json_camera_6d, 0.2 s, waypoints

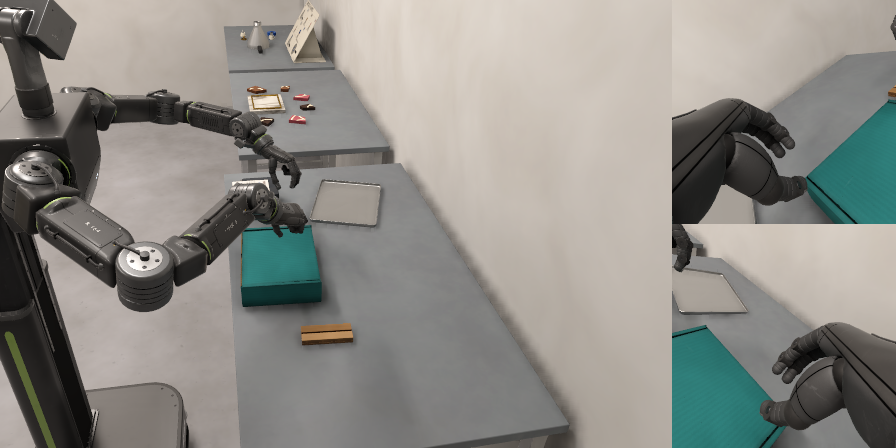R -115 15 1352, -6 63 78, 87 -36 35, 26, tips 13 19 104, 20 58 105, 5 57 105, -8 33 56, -18 33 50. L -141 -109 1565, 13 98 15, -96 9 27, 28, tips 12 -19 105, 20 -59 105, 5 -59 106, -8 -34 56, -18 -33 50. Base. Camera 945, 3 -84 -54
{"right": {"position": [-0.115, 0.015, 1.352], "rotation": [-0.497, -0.694, 0.521, 0.865, -0.355, 0.353], "gripper": 0.026, "thumb": [0.013, 0.019, 0.104], "index": [0.020, 0.058, 0.105], "middle": [0.005, 0.057, 0.105], "ring": [-0.008, 0.033, 0.056], "little": [-0.018, 0.033, 0.050]}, "left": {"position": [-0.141, -0.109, 1.565], "rotation": [-0.252, 0.182, -0.950, -0.959, 0.088, 0.271], "gripper": 0.028, "thumb": [0.012, -0.019, 0.105], "index": [0.020, -0.059, 0.105], "middle": [0.005, -0.059, 0.106], "ring": [-0.008, -0.034, 0.056], "little": [-0.018, -0.033, 0.050]}, "base": [0.000, 0.000, 0.000]}

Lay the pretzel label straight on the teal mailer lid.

{"right": {"position": [-0.114, 0.016, 1.353], "rotation": [-0.498, -0.693, 0.521, 0.865, -0.356, 0.353], "gripper": 0.018, "thumb": [0.013, 0.023, 0.104], "index": [0.020, 0.053, 0.105], "middle": [0.005, 0.052, 0.105], "ring": [-0.008, 0.033, 0.056], "little": [-0.017, 0.033, 0.050]}, "left": {"position": [-0.140, -0.109, 1.566], "rotation": [-0.252, 0.182, -0.950, -0.958, 0.089, 0.271], "gripper": 0.028, "thumb": [0.012, -0.019, 0.105], "index": [0.020, -0.060, 0.105], "middle": [0.005, -0.060, 0.106], "ring": [-0.009, -0.034, 0.055], "little": [-0.018, -0.033, 0.050]}, "base": [-0.015, -0.001, 0.044]}
